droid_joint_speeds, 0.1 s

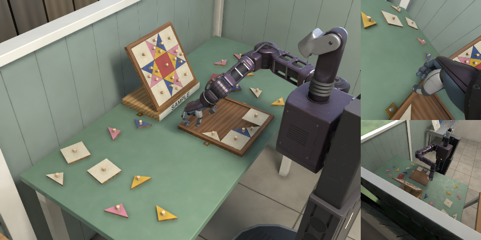R joints 91 15 -98 110 53 -71 76, 458 103 93, -1 0 -100, 88 47 -1, 22, tips 12 22 104, 20 57 105, 5 57 105, -9 34 55, -18 34 49. Torso joints 593. Base. Camera -301 928 1011, 55 -55 -63, -70 -71 1

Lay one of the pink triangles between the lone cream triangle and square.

[0.12, -0.35, -0.22, -0.33, 0.08, -0.11, 0.55, 0.73, 0.000, 0.000, 0.000, 0.000, 0.000, 0.000, 0.000, 0.000, 0.000, 0.000, 0.000, 0.000, 0.000, 0.000, 0.000, 0.031, 0.000, 0.000, 0.00]
